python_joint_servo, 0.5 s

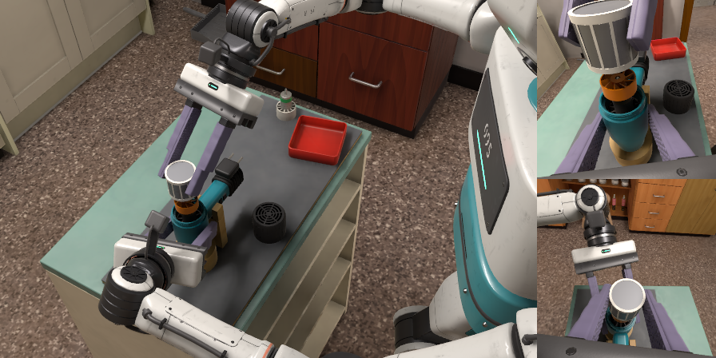R joints 76 43 -68 102 -95 58 -3, 563 -52 1009, 38 61 -69, 85 -53 0, 47. L joints 51 4 -27 54 80 -85 105, 562 -55 885, -10 -84 -53, -99 12 0, 59. Torso joints 343. Base. Camera 333 553 1721, 10 -65 -75, -99 -12 -3
right.servo_j([1.333, 0.752, -1.187, 1.775, -1.666, 1.013, -0.051])
right.gripper.move(0.047)
left.servo_j([0.895, 0.073, -0.476, 0.943, 1.396, -1.480, 1.835])
left.gripper.move(0.059)
torso.move(0.343)
base.move(0.000, 0.000, 0.000)

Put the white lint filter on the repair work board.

right.servo_j([1.283, 0.829, -1.127, 1.653, -1.483, 1.050, -0.369])
right.gripper.move(0.045)
left.servo_j([0.896, 0.073, -0.475, 0.940, 1.398, -1.484, 1.834])
left.gripper.move(0.049)
